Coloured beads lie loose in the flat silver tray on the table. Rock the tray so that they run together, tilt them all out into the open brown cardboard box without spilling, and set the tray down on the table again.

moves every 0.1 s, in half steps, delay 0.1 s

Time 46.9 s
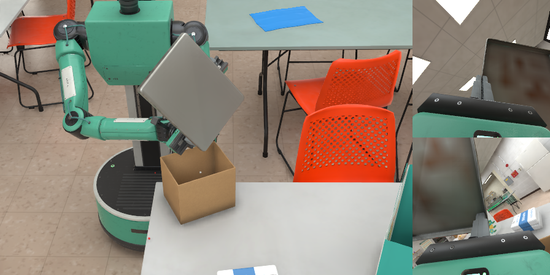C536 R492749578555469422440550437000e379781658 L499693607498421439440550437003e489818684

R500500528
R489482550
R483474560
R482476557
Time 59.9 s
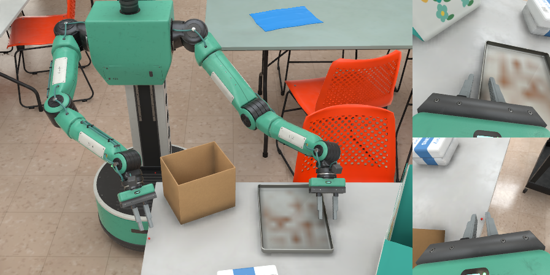C536 R447809548528574439409500459020e366759648 L591813562497570429400500503040e540787677

R504520495 L498406544500500500504
R501516496 L500402549
R501512496 L501404552e521494517
R501510498 L502420546
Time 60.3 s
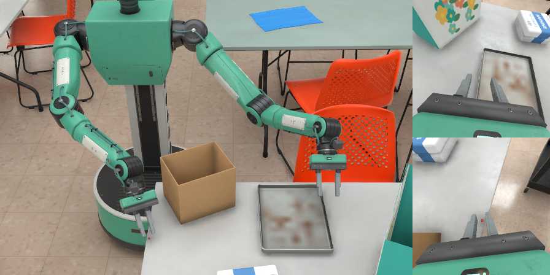C536 R448814546528574439409500459020e370761649 L592795571498570429400500503044e546788684

R500506500 L500436534
L499464519
L499486508
hold
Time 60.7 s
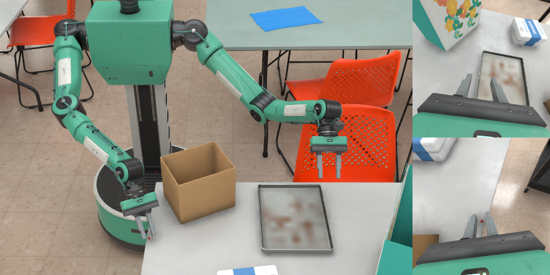C536 R448815546528574439409500459020e372762649 L592784576498570429400500503044e549787686

hold
hold
L497496503
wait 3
R496498505
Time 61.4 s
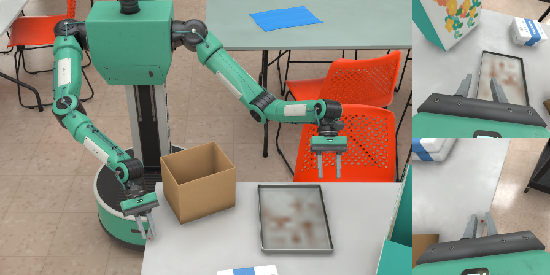C536 R448815546528574439409500459020e372762649 L592784577498570429400500503044e549787687

R496502505
R496504505
R499506504
R499506504
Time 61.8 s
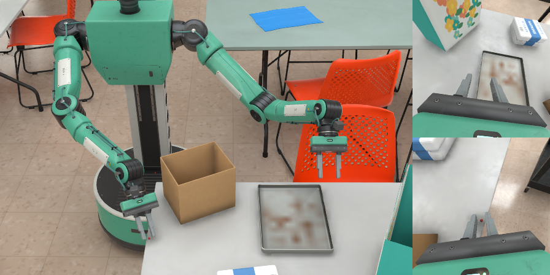C536 R448816546528574439409500459020e372762649 L592784577498570429400500503044e549787687

R499506504
R497506503
R497506503
R499506504
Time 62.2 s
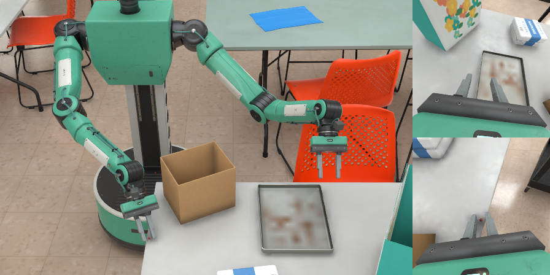C536 R448818546528574439409500459020e372763650 L592784577498570429400500503044e549787687

R499498504
hold
hold
hold
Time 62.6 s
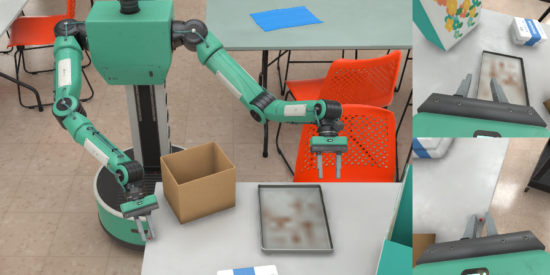C536 R448818546528574439409500459020e372763650 L592784577498570429400500503044e549787687

hold
hold
R499498504500500500492
R499496504
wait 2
R497496503500500500496
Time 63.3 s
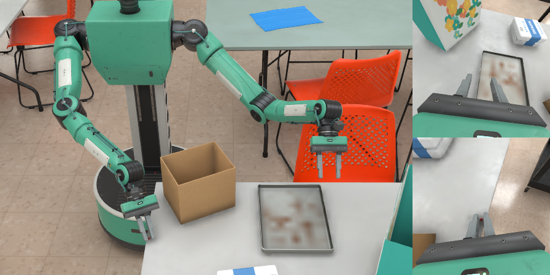C536 R448818546528574439409500459012e372763650 L592784577498570429400500503044e549787687

hold
hold
hold
hold
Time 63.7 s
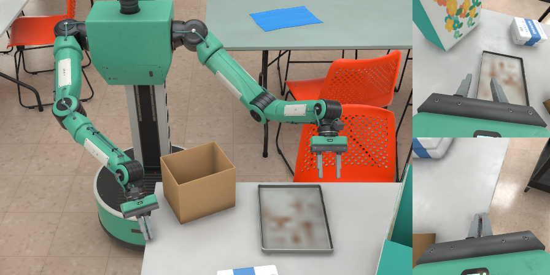C536 R448818546528574439409500459006e372763650 L592784577498570429400500503044e549787687

hold
R499492502
R499484504
R498470506
R495452509
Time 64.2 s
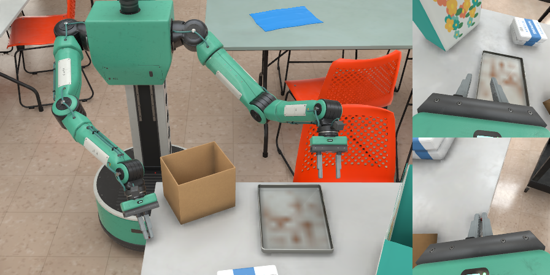C536 R448816546528574439409500459006e372763650 L592784577498570429400500503044e549787687

R495450509
R495470507
hold
hold
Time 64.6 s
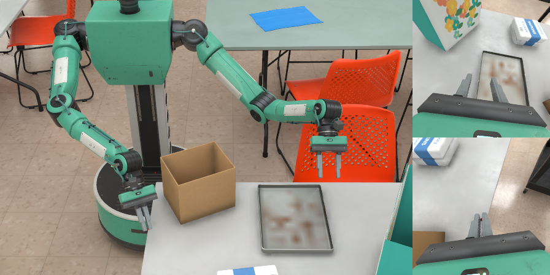C536 R448809547528574439409500459006e368760648 L592784577498570429400500503044e549787687

hold
hold
R496474505
R495450509500502500500
R498424512
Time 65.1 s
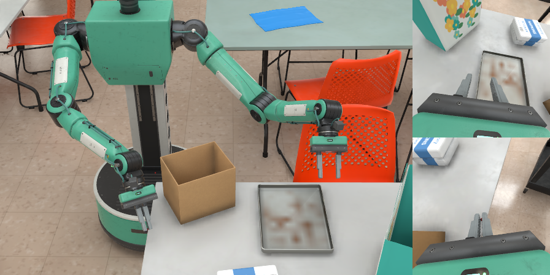C536 R448807547528574439409500459006e368759648 L592784576498570429400500503044e549787687

R501410515
R507402520
R514404525
R529410530502496501500
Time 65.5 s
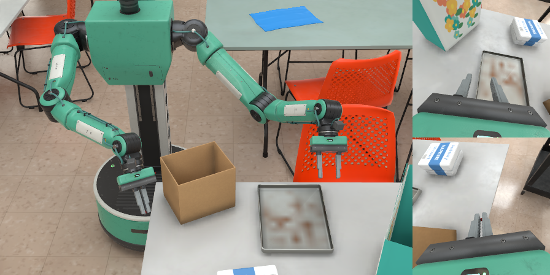C536 R448790550527574438409500459006e364751646 L592784577498570429400500503044e549787687

R541418537504492501500e520454499
R553430546504488501500
R557440552504488501500
R565456559505486504500
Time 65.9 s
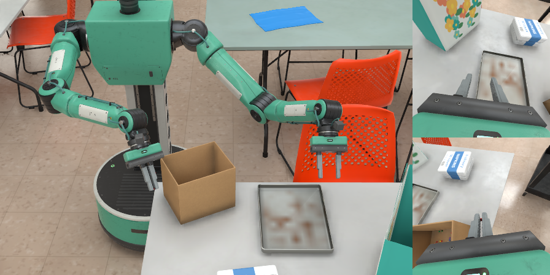C536 R458772558530576442411500454006e368741645 L592784577498570429400500503044e549787687

R569464565507484505500
R570478570507482505500
R567490571506484502500
R566506573506484502500
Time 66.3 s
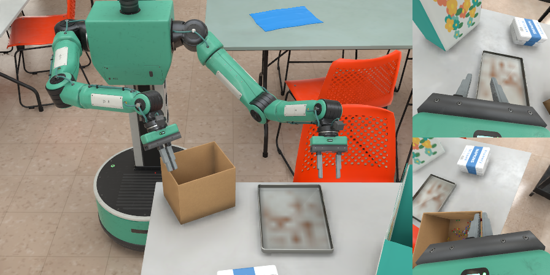C536 R471766570533579448416499445006e374738646 L592784577498570429400500503044e549787687

R565520570506486502500
R559544559505488504500
R549560545503492503500
R530562527
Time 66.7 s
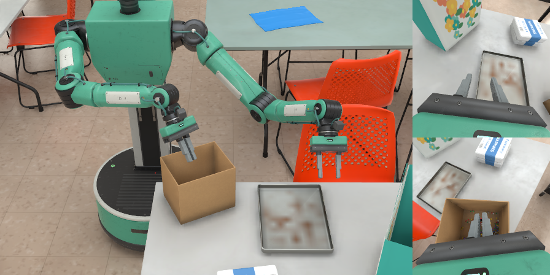C536 R486772585536582455423499436006e383742648 L592784577498570429400500503044e549787687

R516550513501500498516
R505528504
R501508503
hold
